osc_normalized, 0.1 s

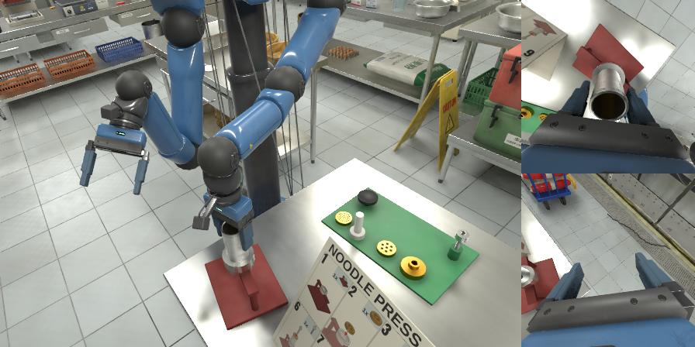R 482 -448 336, 68 -40 -62, -21 -91 35, 94. L 586 -221 196, 0 0 -100, -80 -60 0, 64. Base. Camera 1092 -248 780, -76 15 -63, 27 96 -9

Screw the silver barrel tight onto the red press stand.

[0.000, 0.000, 0.000, 0.000, 0.000, 0.000, -1.00, 0.004, 0.000, 0.000, 0.000, 0.000, 0.000, -0.36, 0.000, 0.000, 0.000]
